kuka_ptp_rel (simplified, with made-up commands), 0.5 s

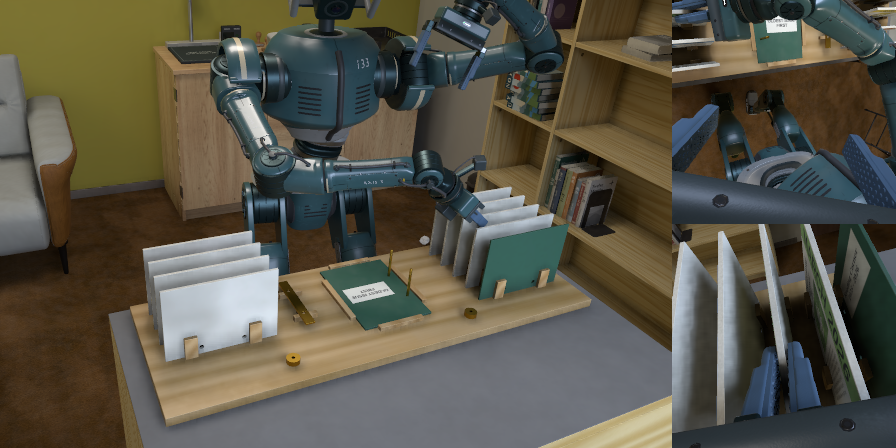R joints 69 -3 -77 74 88 -54 -30, 429 238 980, -9 74 -67, 99 12 0, 9. L joints 117 59 -63 119 -48 97 -115, 293 166 1268, 11 -41 -90, -21 -90 38, 110. Torso joints 421. Base. Camera 1456 -485 1609, -82 31 -48, 32 94 6

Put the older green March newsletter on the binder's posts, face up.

R: PTP_REL {A1 0.58, A2 1.61, A3 0.64, A4 2.09, A5 0.29, A6 -0.84, A7 0.77}
R: GRIP(0.0)
L: PTP_REL {A1 0.05, A2 -0.07, A3 0.00, A4 0.03, A5 0.01, A6 -0.02, A7 0.09}
